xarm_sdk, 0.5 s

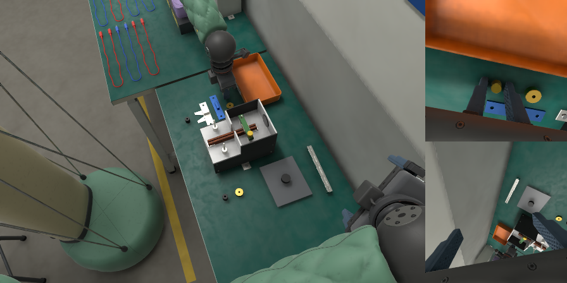R 898 -268 329, 22 56 -80, -61 -56 -56, 110. L 664 209 13, 0 0 -100, 27 -96 0, 26. Base. Camera 666 -416 836, -6 47 -88, 99 -6 -10
right.set_servo_cartesian([898.3, -267.6, 329.3, -145.3, 12.6, -38.7])
right.set_gripper_position(850)
left.set_servo_cartesian([663.7, 209.1, 13.0, 179.9, 0.3, 15.6])
left.set_gripper_position(200)
base.move(0.0, 0.0, 0.0)

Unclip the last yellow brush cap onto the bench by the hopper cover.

right.set_servo_cartesian([898.2, -267.7, 329.3, -145.2, 12.7, -38.7])
left.set_servo_cartesian([664.4, 205.6, 51.8, 179.9, 0.2, 15.7])
